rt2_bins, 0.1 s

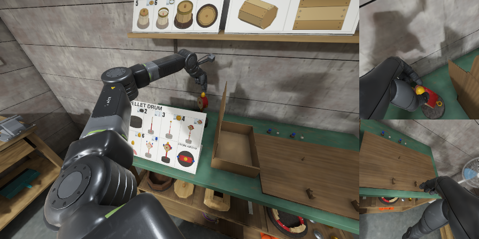R 420 -194 277, 0 0 -100, 100 0 0, 96, tips 15 -12 123, 21 106 124, 4 106 125, -13 107 122, -28 104 102. L 619 475 276, 16 -28 -95, -90 -44 -2, 10, tips 18 -28 124, 15 -61 125, 7 -45 63, -10 -43 56, -22 -42 51. Base. Head 48 38. Camera 62 66 602, 51 58 -63, 74 -67 -2

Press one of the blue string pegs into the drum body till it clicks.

0 128 128 128 128 128 128 0 128 128 128 128 128 128 128 128 128 128 128 128 128 128 128 122 116 139 132 131 131 190 128 130 128 128 126 128 128 128 129 128 128 128 128 128 129 128 128 128 128 128
